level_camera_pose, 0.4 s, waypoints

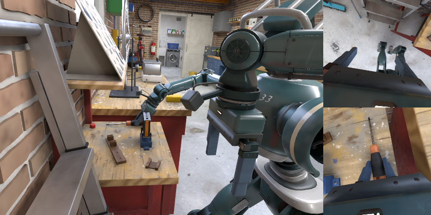R -105 425 1002, -56 82 -11, -18 0 98, 33. L 129 217 327, 0 100 0, -14 0 99, 110. Base. Camera 444, 2 32 95, 100 -6 0
R474606501444582489482500598033 L532554332500600500486500599110 B500500500

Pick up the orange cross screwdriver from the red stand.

R474598498445582484492513599000
